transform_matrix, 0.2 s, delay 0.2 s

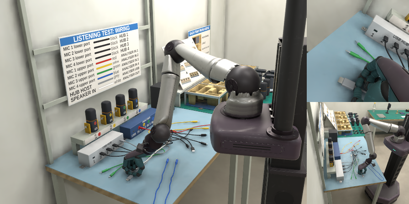R 475 26 -3, 5 17 -98, 96 -27 0, 0, tips 17 37 106, 19 52 108, 6 43 74, -10 40 66, -22 39 59. Base. Camera 72 1037 729, 26 -90 -35, -96 -27 -4
matrix: 0.270 0.962 0.045 0.475 0.946 -0.274 0.174 0.026 0.179 -0.004 -0.984 -0.003; gripper: 0.000; thumb: 0.017 0.037 0.106; index: 0.019 0.052 0.108; middle: 0.006 0.043 0.074; ring: -0.010 0.040 0.066; little: -0.022 0.039 0.059
base: 0.000 0.000 0.000

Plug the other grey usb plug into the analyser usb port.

matrix: 0.270 0.962 0.045 0.475 0.946 -0.274 0.174 0.026 0.179 -0.004 -0.984 0.012; thumb: 0.018 0.041 0.104; index: 0.020 0.047 0.105; middle: 0.006 0.043 0.071; ring: -0.010 0.041 0.062; little: -0.021 0.040 0.056
